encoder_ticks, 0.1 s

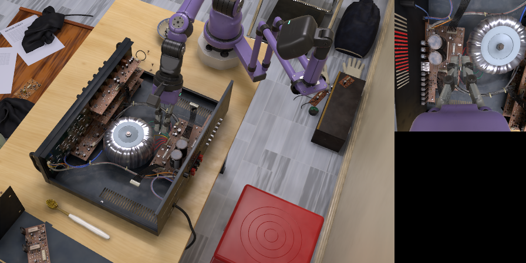R joints -40 17 104 -7 34 -6, 296 279 128, 27 35 -90, 78 -63 -1, 5. Camera 506 887 1105, -25 -48 -84, -93 38 5
1597,2239,3231,1972,2432,1979,5

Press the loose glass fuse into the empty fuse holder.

1540,2288,3184,2055,2425,2058,0
